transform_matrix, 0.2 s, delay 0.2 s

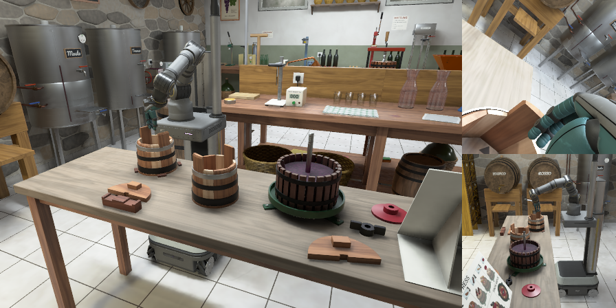R 425 95 180, 0 0 -100, -44 -90 0, 20, tips 13 23 104, 17 55 106, 3 56 106. Base. Camera 1387 861 514, -86 -37 -36, -39 92 0
matrix: 0.900 -0.436 0.002 0.425 -0.436 -0.900 0.001 0.095 0.001 -0.002 -1.000 0.180; gripper: 0.020; thumb: 0.013 0.023 0.104; index: 0.017 0.055 0.106; middle: 0.003 0.056 0.106
base: 0.000 0.000 0.000

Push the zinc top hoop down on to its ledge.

matrix: 0.705 -0.709 0.003 0.403 -0.709 -0.705 -0.002 0.090 0.004 -0.001 -1.000 0.176; gripper: 0.021; middle: 0.004 0.056 0.106
